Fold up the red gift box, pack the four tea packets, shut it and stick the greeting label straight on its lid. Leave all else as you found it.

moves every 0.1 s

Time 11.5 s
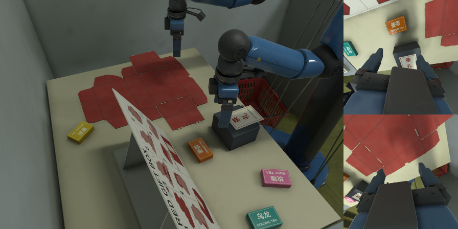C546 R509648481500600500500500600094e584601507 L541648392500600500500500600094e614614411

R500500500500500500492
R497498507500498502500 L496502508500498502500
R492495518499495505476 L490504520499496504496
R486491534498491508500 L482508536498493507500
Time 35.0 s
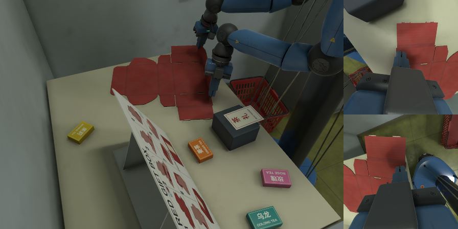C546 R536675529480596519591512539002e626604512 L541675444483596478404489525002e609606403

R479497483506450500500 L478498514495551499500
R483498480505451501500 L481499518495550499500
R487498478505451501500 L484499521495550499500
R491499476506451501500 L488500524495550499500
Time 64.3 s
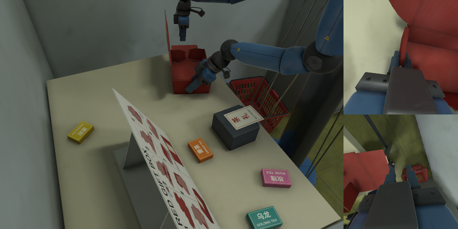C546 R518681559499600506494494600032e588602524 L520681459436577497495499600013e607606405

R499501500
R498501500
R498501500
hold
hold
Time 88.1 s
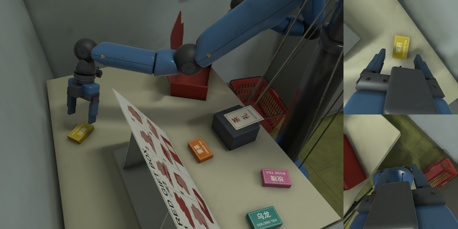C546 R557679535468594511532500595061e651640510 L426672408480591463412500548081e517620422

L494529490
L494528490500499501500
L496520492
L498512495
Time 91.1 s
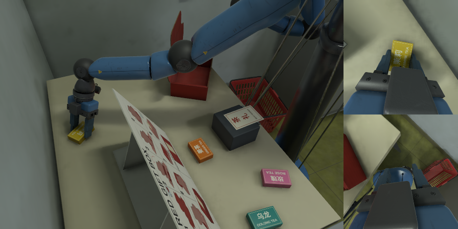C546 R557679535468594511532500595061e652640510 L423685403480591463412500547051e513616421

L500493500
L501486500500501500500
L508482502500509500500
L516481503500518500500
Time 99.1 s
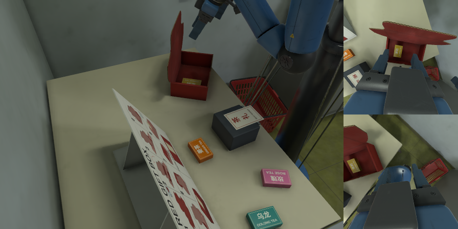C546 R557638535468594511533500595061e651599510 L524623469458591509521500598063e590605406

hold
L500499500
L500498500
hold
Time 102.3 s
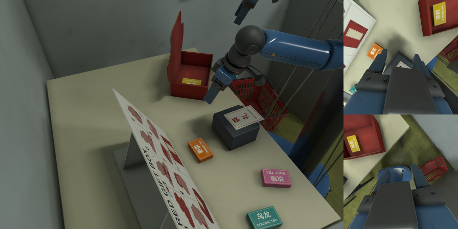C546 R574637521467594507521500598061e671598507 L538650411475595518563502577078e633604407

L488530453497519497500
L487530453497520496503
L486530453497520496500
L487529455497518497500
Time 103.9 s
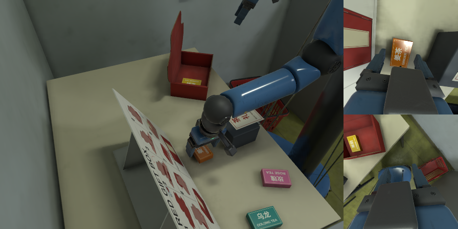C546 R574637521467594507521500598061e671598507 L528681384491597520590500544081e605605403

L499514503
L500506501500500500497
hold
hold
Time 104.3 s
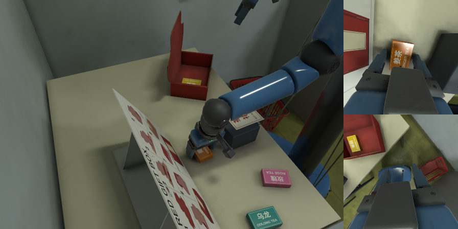C546 R574637521467594507521500598061e671598507 L528685384490597520590500544075e604605402

L500500500500500500497
hold
L500500500500500500497
hold
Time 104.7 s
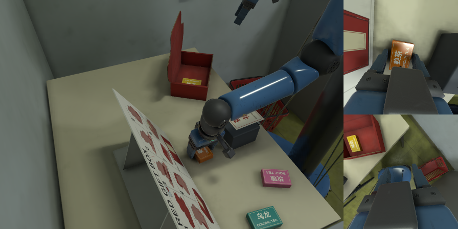C546 R574637521467594507521500598061e671598507 L528685384491597520590500544069e604605402

L500499500500500500497
hold
L500500500500500500497
hold
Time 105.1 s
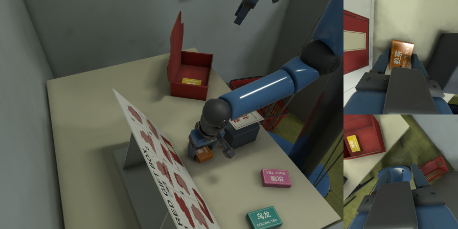C546 R574637521467594507521500598061e671598507 L528685384491597520590500544063e604605402

L500500500500500500497
hold
L500499500500500500497
hold
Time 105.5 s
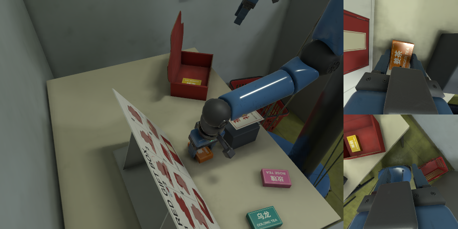C546 R574637521467594507521500598061e671598507 L527685384491597520590500544057e604605402

L500500500500500500497
hold
L500500500500500500497
hold
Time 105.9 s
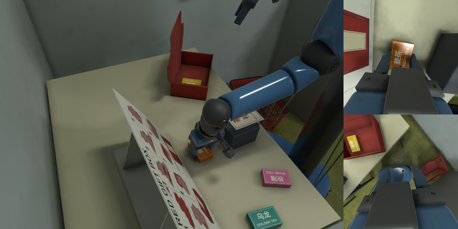C546 R574637521467594507521500598061e671598507 L527685384491597520590500544051e604605402

L500499500500500500497
hold
hold
L501500500
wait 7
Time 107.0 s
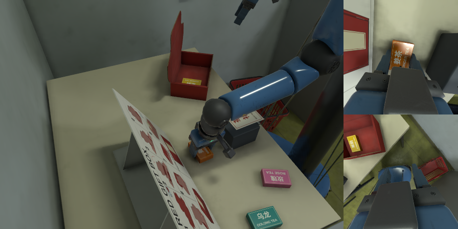C546 R574637521467594507521500598061e671598507 L528685384491597520590500544051e604605402

R509500498 L500492501
R517500496 L500484503
R521500496 L499479515500497500500
R520500496 L498477530500493500500
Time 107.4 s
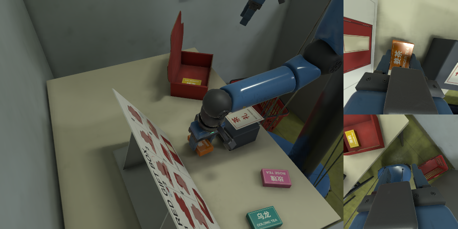C546 R580637520467594507521500598061e678595507 L527679387490598520589500546051e606605404

R512500498 L496478544500489500500
L494482555500486500500
L493485559500485500500
L493485560500485501500
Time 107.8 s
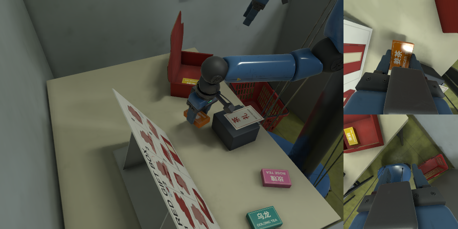C546 R583637519467594507521500598061e681594507 L525670413486598516577500564051e612606406

L493485560501485501500
L494485559501485500500
L494484559501485500500
L494485560501485500500
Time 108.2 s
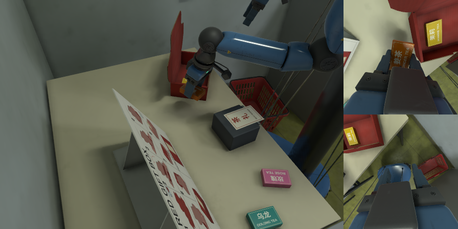C546 R583637519467594507521500598061e681594507 L522663439482598513560501580051e610606407

L496489560501486500500
L499494560501486500500
L504501560500485500500
L508506560500485500500
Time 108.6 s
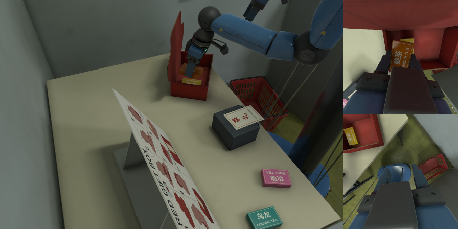C546 R583637519467594507521500598061e681594507 L523662465480598508540501591051e602605414

L510509560501485500500
L511509557501486500500
L509507546501489500500
L505505532501492500500
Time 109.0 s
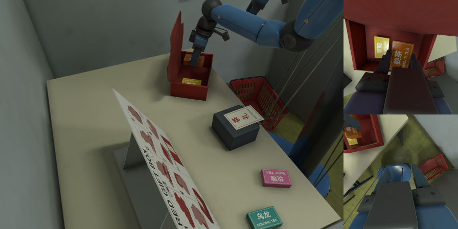C546 R583637519467594507521500598061e681594507 L528666488478597504522501597051e595602425

L503502516
L501500504
L500500499500500500500
hold
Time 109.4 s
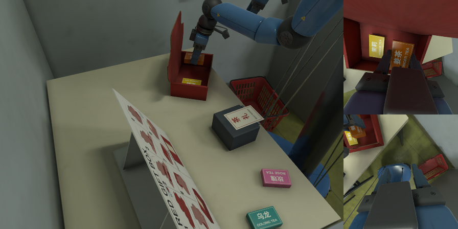C546 R583637519467594507521500598061e681594507 L528666490478597504520501598051e594601428

hold
hold
hold
R501500500
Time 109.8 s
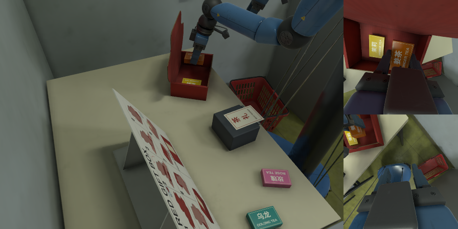C546 R583637519467594507521500598061e681594507 L528666490478597504520501598051e594601428

hold
hold
hold
L501508500
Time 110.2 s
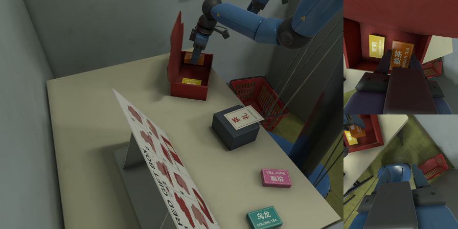C546 R583637519467594507521500598061e682593507 L528666490478597504520500598051e594601428

L501517500
L502526499
L502531499501499500500
L502529499
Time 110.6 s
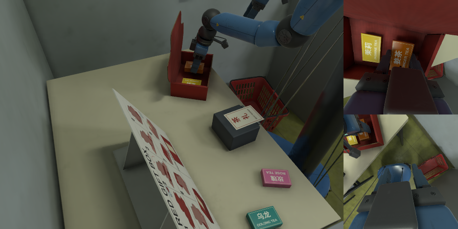C546 R583637519467594507521500598061e682593507 L529677490478597504520500598051e593600429

L501521500
L501513500
L501507500500500500512
L500503500
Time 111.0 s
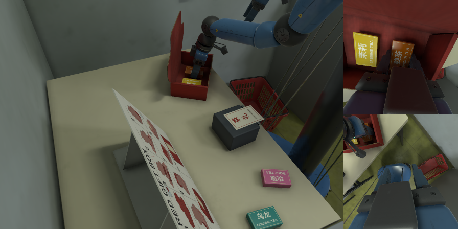C546 R583637519467594507521500598061e682593507 L529684490478597504519500598051e592600431

hold
hold
hold
hold
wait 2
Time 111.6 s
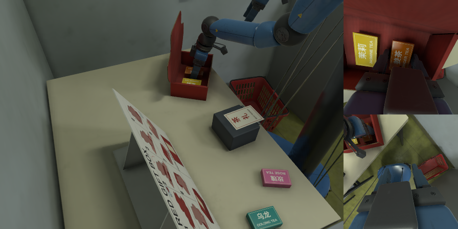C546 R583637519467594507521500598061e682593507 L529684490478597505519500598063e592600431

L500490500
L500479499
L501467498
L502460495500497499500
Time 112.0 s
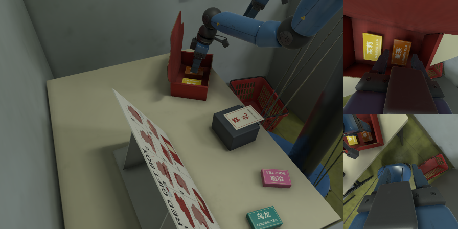C546 R583637519467594507521500598061e682593507 L529673489478597505519499598063e594601428

L506465483501488497500
L511476468502478495503
L516485456503470493500
L519490448504464492504
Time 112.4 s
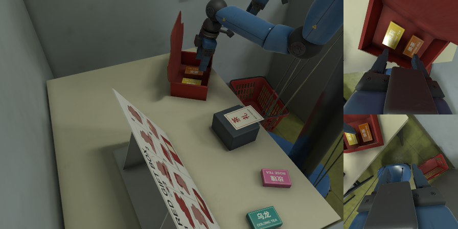C546 R583638519467594507521500598061e682593507 L534663474485599502483495598067e600604420

L520492444503462492500
L520493444502461492500
L521493444501461492500
L521493444499461492504
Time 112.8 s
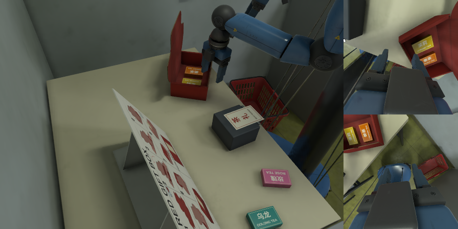C546 R583637519467594507521500598061e682593507 L543659450496600500431497572071e611606408

L520493445498461492500
L520492445498461492500
L521492444497461492500
L521493445495461492503
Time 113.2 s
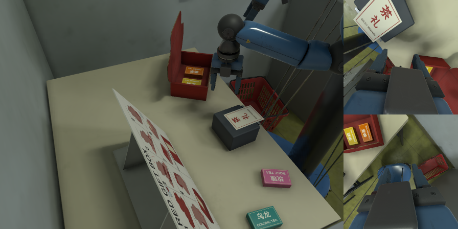C546 R583637519467594507521500598061e682593507 L552656426509600499403509522074e622605404

L521497445494462493500
L521502446493462493500
L522507447492462493500
L523512447491462493504
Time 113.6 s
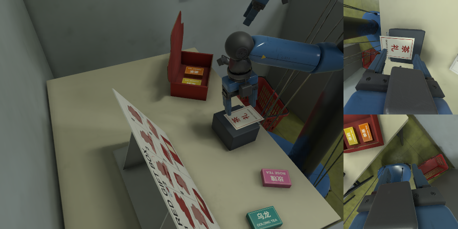C546 R583637519467594507521500598061e682593507 L561657402520598498408518465078e628604406

L523515448490462493500
R500500500 L523516447489463493500
L523516447487463493500
L523515447486463493503
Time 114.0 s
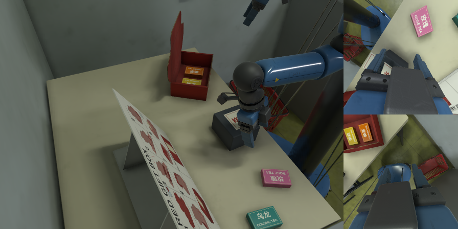C546 R583637519467594507521500598061e682593507 L571663380532595497444516419081e627605411

L523515447486464493500
L523514450486466494500
L518511460488473495500
L513508472491481496500
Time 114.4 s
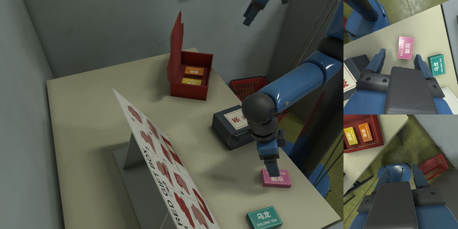C546 R583638519467594507521500598061e682593507 L579669360541591497487503401081e619605411

L507504485495490498500
L502501495498497499500
hold
hold
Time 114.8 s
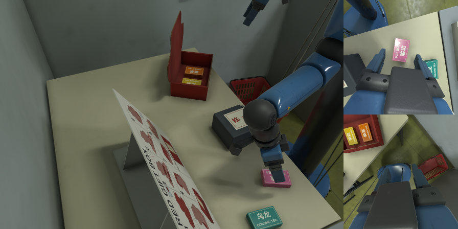C546 R583638519467594507521500598061e682593507 L581669358542591497493500400081e617606409

L501512498
L502523497499500500497
L506528497
L509528497
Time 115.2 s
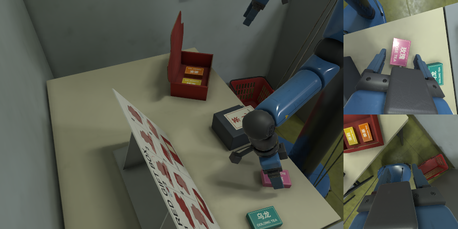C546 R583638519467594507521500598061e682593507 L582679357543590497493500400078e616606409

L508521499500500501497
L505512500
L503505500
hold
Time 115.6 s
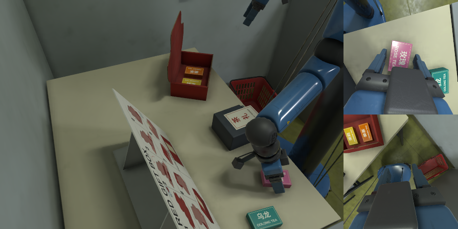C546 R583638519467594507521500598061e682593507 L584684357542591497493500400075e616606409

L500500500
L500500500500500500497
hold
L500500500500500500497
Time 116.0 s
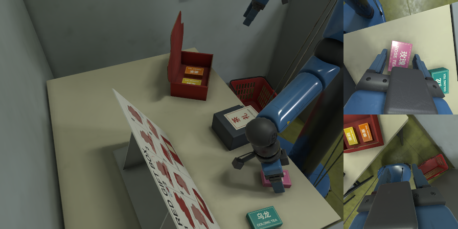C546 R583638519467594507521500598061e682593507 L584684357542591497493500400069e616606409

hold
L500500500500500500497
hold
L500499500500500500497
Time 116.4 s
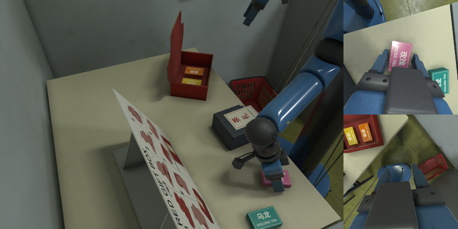C546 R583638519467594507521500598061e682593507 L585684357542591497493500400063e616606409

hold
L500500500500500500497
hold
L500500500500500500497
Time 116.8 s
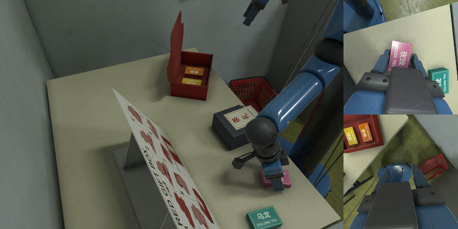C546 R583638519467594507521500598061e682593507 L584684357542591497493500400057e616606409

hold
L500500500500500500497
hold
L500499500500500500497
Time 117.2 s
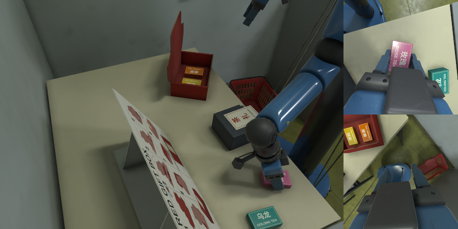C546 R583638519467594507521500598061e682593507 L584684357542591497493500400052e616606409

hold
L500500500500500500497
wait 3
L500492500
L499484498500501500500
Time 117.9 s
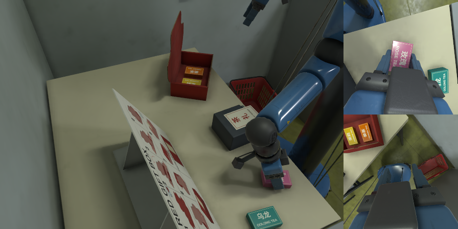C546 R583638519467594507521500598061e682593507 L584683357542591497493500400051e617606409

L494476492502506501500
L486470484505512503500
L477468474508518504500
L470469468509524505500
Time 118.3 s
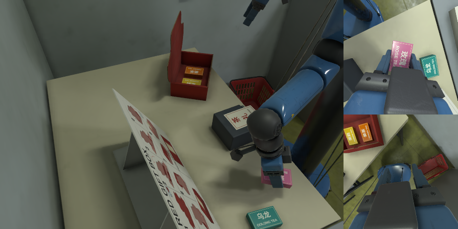C546 R583638519467594507521500598061e682593507 L578671350538593496475506403051e614606407

L469471472510526506500
L470475484510527507500
L473483510508528507500
L476490535507528506500
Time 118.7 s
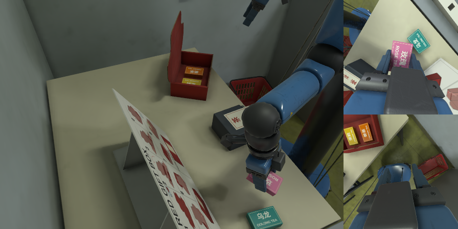C546 R583637519467594507521500598061e682593507 L565660344526596496438514423051e608605402

L478493549506528506500
L478495554506528507500
L478497555506528507500
L478497554506527507500
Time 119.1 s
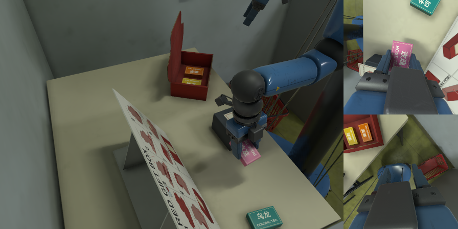C546 R583638520467594507521500598061e682593507 L556658364517599495413512453051e616606408

L478497554505528506500
L478496554504528506500
L478496555503528507500
L478496555503528508500
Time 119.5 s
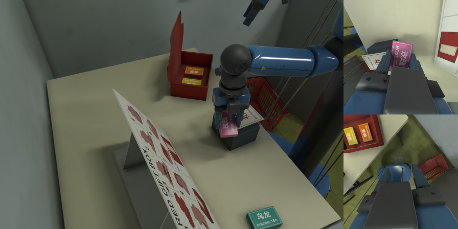C546 R583637519467594507521500598061e682593507 L545656390504600497400504500051e621605408

L478496555502528507500
L477495555502528507500
L477496554501528508500
L478496554500528508500
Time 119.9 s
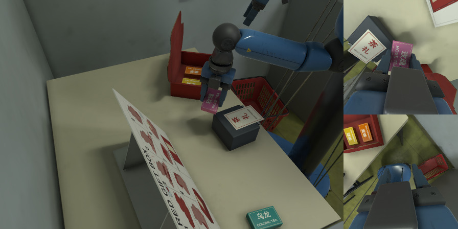C546 R583638519467594507521500598061e682593507 L537654411494600499407495537051e619606406

L481498555499528507500
L485501556498528507500
L490506557498528508500
L495510557497528509500
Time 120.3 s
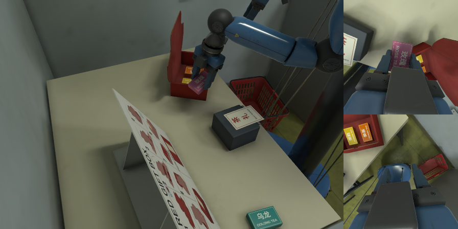C546 R583638519467594507521500598061e682593507 L529655439481598501437487576051e613606406

L498512557496528509500
L499513557495528508500
L498512557494527508500
L499512557493527509500
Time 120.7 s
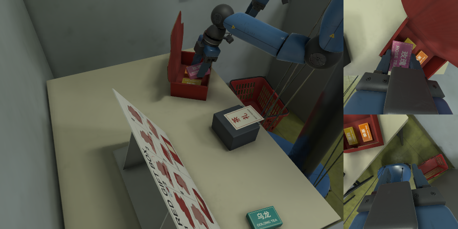C546 R583637519467594507521500598061e682593507 L529659460471596503470488595051e608605411

L499512557493527509500
L499512555493526509500
L500509544495521507500
L500506529497514504500
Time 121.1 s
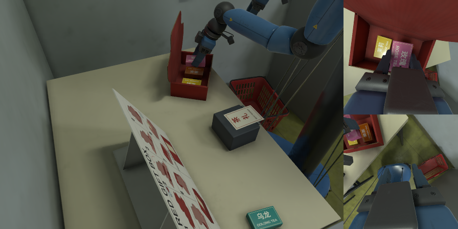C546 R583638519467594507521500598061e682593507 L528665486460591507513499599051e602604421

L500503515499507502500
L500501504500502501500
hold
hold
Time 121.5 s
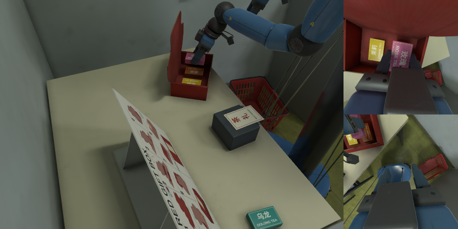C546 R583638519467594507521500598061e682593507 L528666490459591508520500598051e601603422

L500509500
L500519501500501500500
L500524500
L500524499
